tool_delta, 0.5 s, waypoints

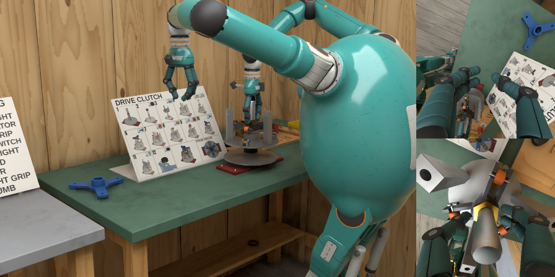R 155 426 1843, 1 100 1, 41 -1 91, 53, tips 0 -36 145, 12 34 146, -12 35 147. L -86 290 1576, 0 100 1, -88 -1 47, 19, tips 0 19 145, 12 -17 147, -12 -17 147. Base. Camera 604, 0 26 96, 100 1 0

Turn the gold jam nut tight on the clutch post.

R500499499500500389501t500499500i500500500m500500500 L500500500500500500501t500500500i500500500m500500500 B500500500
